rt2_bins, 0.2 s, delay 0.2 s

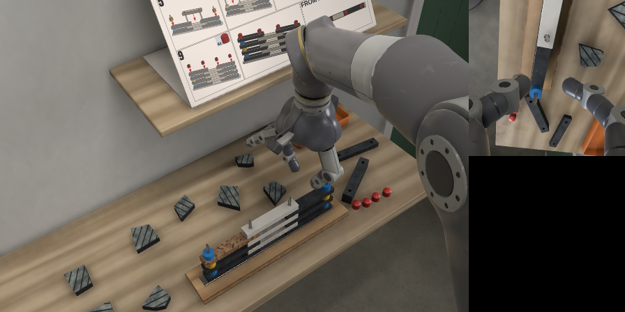R 653 50 164, 2 1 -100, 85 52 2, 34, tips 0 -30 175, 30 124 157, 0 28 178, -30 124 157. Base. Camera 64 249 847, 69 -7 -72, -17 -98 -6

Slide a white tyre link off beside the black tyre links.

0 117 150 119 127 127 118 198 128 128 128 128 128 128 128 128 128 128 128 128 128 128 128
